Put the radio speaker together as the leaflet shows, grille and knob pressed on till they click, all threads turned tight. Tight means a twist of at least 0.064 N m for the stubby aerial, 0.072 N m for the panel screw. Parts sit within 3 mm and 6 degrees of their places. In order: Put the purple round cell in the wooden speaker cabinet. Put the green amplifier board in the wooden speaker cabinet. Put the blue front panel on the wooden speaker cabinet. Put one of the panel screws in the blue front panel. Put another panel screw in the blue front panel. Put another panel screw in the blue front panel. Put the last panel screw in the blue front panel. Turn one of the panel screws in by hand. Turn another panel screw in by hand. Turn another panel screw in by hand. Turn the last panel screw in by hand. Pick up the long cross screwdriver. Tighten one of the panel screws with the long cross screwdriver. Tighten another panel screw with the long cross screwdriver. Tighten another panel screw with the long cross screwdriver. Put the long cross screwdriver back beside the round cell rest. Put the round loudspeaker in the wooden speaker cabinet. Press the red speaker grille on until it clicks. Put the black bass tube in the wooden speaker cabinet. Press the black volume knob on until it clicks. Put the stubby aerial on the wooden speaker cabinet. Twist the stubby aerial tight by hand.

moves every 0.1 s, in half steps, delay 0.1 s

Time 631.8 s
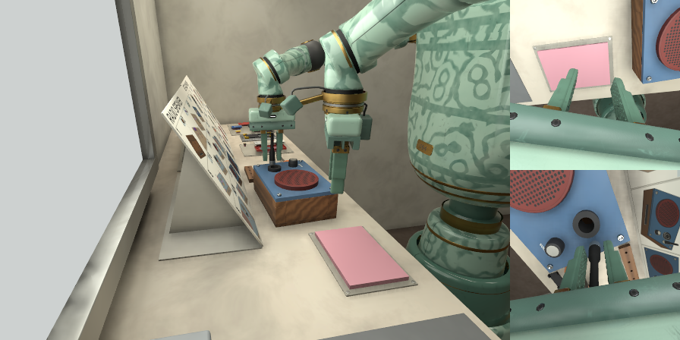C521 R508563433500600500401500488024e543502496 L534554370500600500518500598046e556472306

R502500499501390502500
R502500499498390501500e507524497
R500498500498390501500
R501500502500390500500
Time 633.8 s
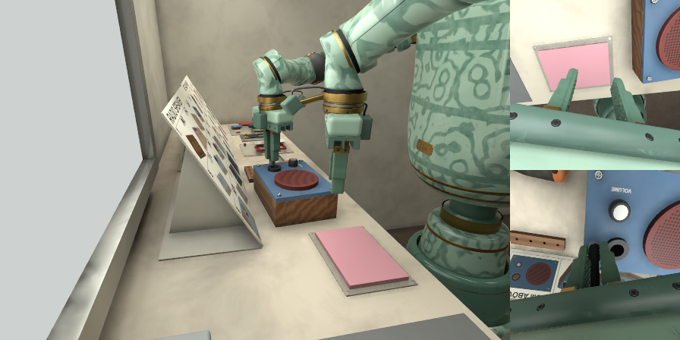C521 R508563433500600500546500411014e546511495 L535554370500600500518500598046e556472306

R502500499500610500500
R502500499502610499500
R502500499502610499500e496490500
R502500499502610499500
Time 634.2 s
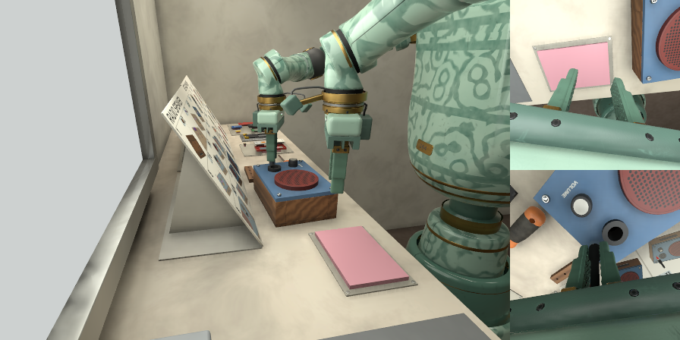C521 R508563433499600500456500410014e545507496 L534554370500600500518500598046e556472306

R502500499502610499500
R502500499502610499500
R502500499499610498500
R502500499499610498500
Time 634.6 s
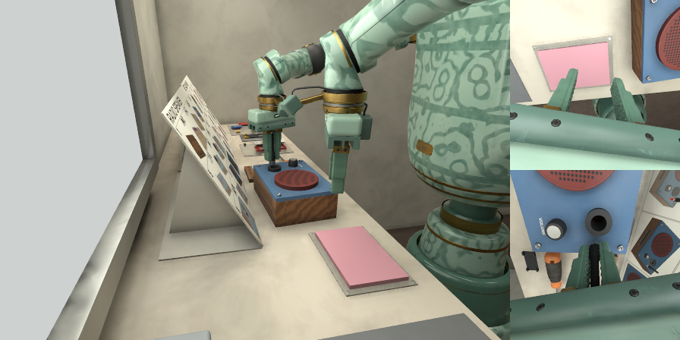C521 R508563433499600500407500462014e544504496 L535554370500600500518500598046e556472306

R502500499501610497500
R502500499501610497500
R502500499499610498500
R502500499500610500500
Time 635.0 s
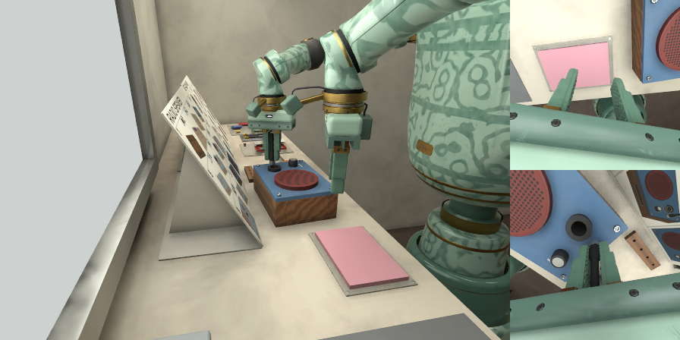C521 R508563433500600500414500552014e542499496 L535554370500600500518500598046e556472306

R502500499502610499500
R502500499499612498500
R502502499500610500500
R500502500502610499500
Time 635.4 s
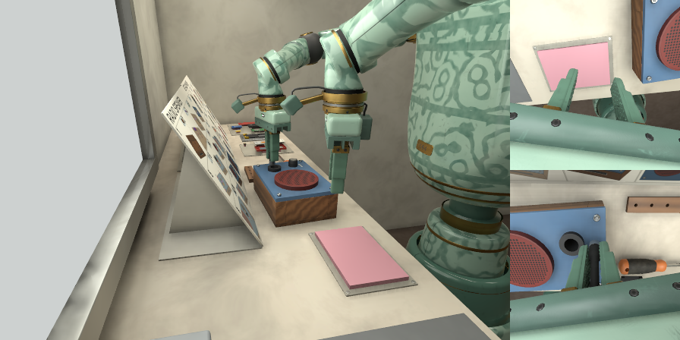C521 R508563433500600500471500596014e542496496 L535554370500600500518500598046e556472306

R500502500500610500500
R500502500500610500500
R501502502502610499500
R501502502502610499500e497488499
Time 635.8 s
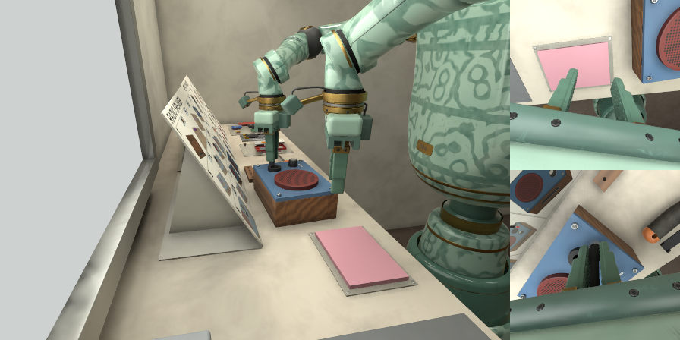C521 R508563433500600499559500580014e540491495 L535554370500600500518500598046e556472306

R501502502502602499500
R501502502502564499500
R503502501502524499500
hold
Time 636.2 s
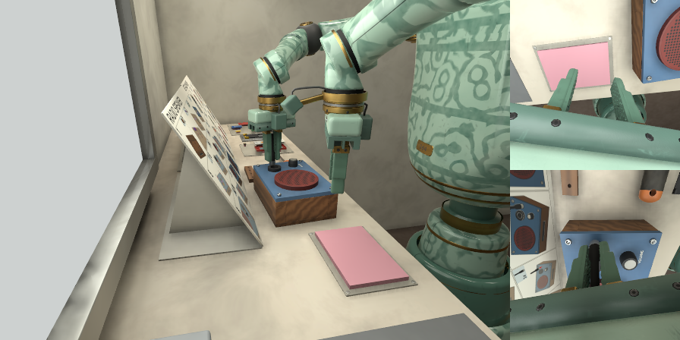C521 R508563433500600499590501543014e540489495 L535554370500600500518500598046e556472306

hold
R503502501499498498510
hold
hold
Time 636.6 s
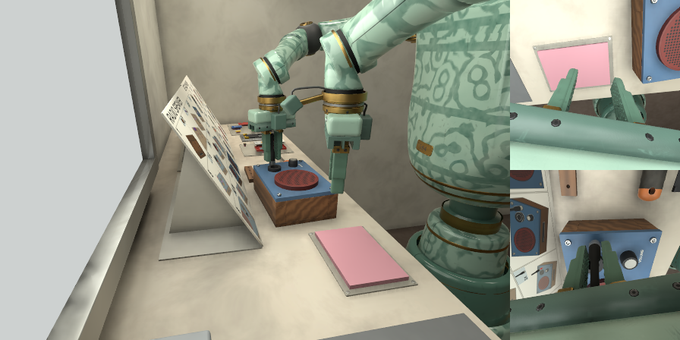C521 R508563433500600499591500542024e540490495 L534554370500600500518500598046e556472306

hold
R500498500502492499500
R500498500501454502500
R500498500498412501500
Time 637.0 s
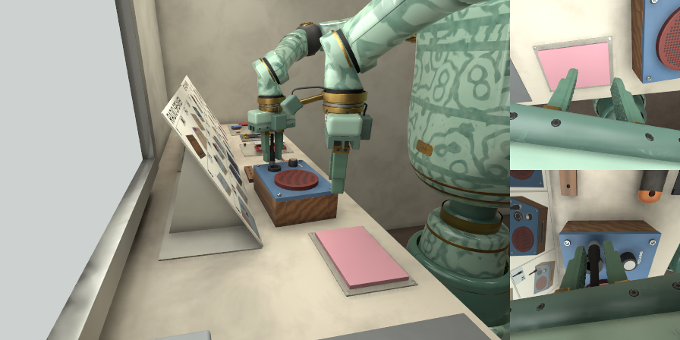C521 R508563433500600500584500555024e540490495 L534554370500600500518500598046e556472306

R501498502498394501500
R501500502500390500500
R500500500500390500500
R501500497500390500500
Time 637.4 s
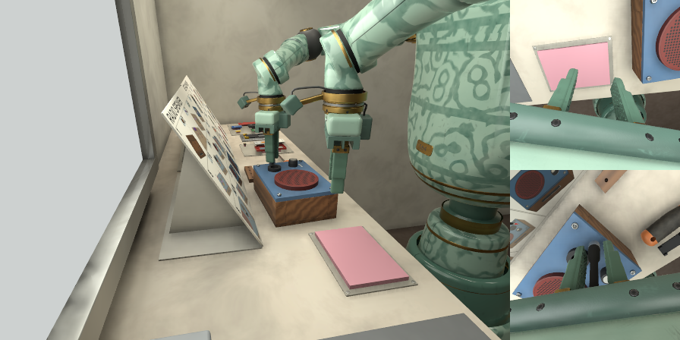C521 R508563433501600500527500596024e541493496 L534554370500600500518500598046e556472306

R500498500498390501500
R501498502498390501500
R501500502498390501500
R502500499500390500500
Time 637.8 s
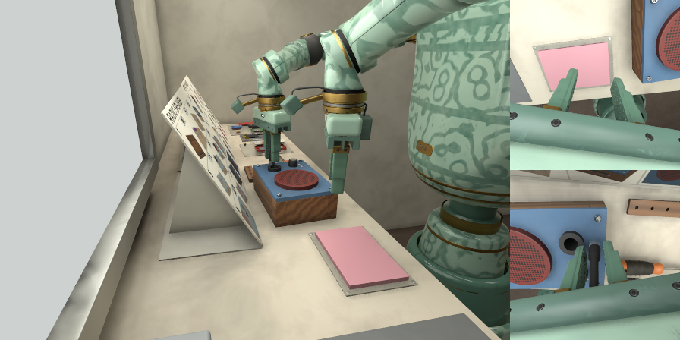C521 R508563433501600500448501585024e542497496 L534554370500600500518500598046e556472306

R500500500501390502500
R500500500499390503500
R500498500498390501500
R502498499500390500500
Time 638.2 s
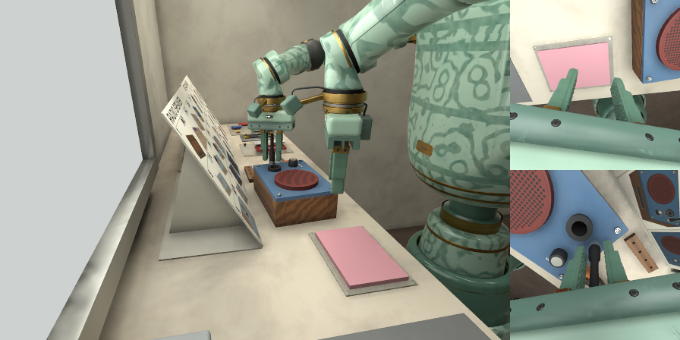C521 R508563433500600500402500519024e543501496 L534554370500600500518500598046e556472306

R502500499500390500500
R500500500500390500500
R500498500498390501500
R500498500498390501500
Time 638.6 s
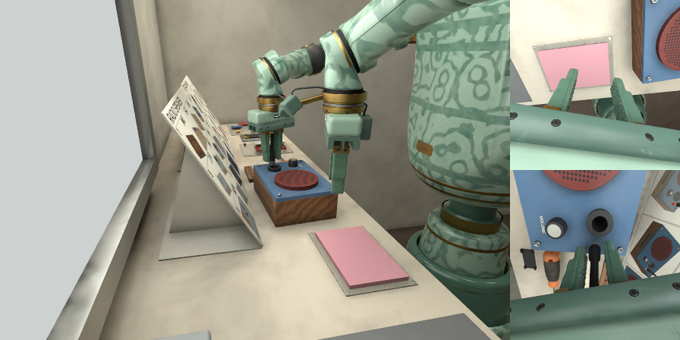C521 R508563433500600500420500440024e544504496 L534554370500600500518500598046e556472306

R500498500499390503500
R500500500501390502500
R500500500500390500500
R500500500498390501500
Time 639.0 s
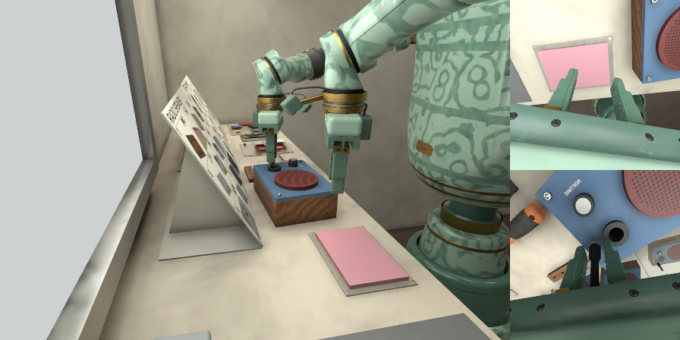C521 R508563433500600500490500400024e545508495 L534554370500600500518500598046e556472306

R502500499498388501500
R502498499500396500500
R502498499500436500500
R500498500
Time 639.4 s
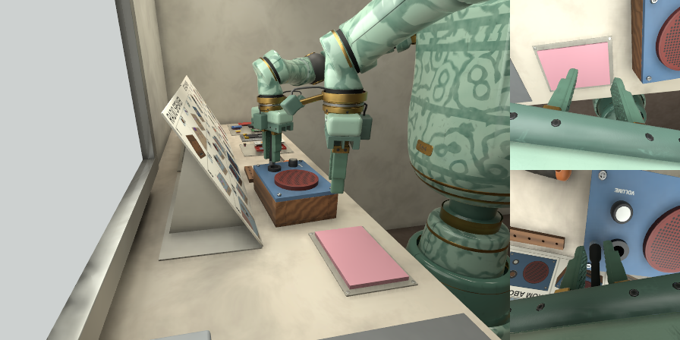C521 R508563433500600500562500422024e546511495 L534554370500600500518500598046e556472306

hold
R500500500501500502500
hold
R502500499500500500500
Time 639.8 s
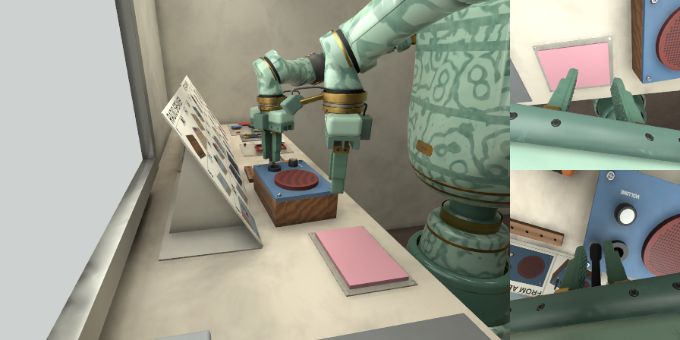C521 R508563433499600500565500424024e546511495 L534554370500600500518500598046e556472306

R503498501500500500476
hold
hold
hold
R500498500500508500500e504506498
